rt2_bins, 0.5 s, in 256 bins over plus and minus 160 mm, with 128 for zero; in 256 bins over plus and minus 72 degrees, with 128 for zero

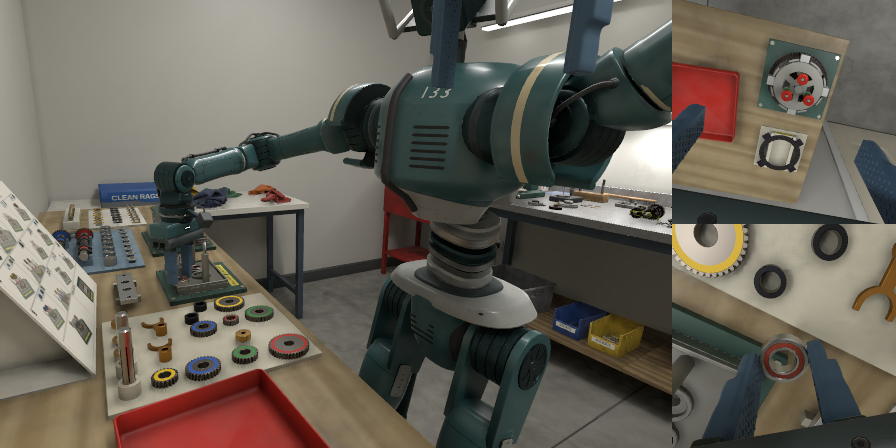R 434 -335 72, 1 0 -100, 75 66 0, 34. L 289 300 433, 0 0 -100, 0 100 0, 110. Base. Camera 564 515 379, -50 -83 -23, -86 51 3

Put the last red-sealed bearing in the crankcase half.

0 86 50 122 127 128 127 255 128 128 128 128 128 128 0 128 128 128
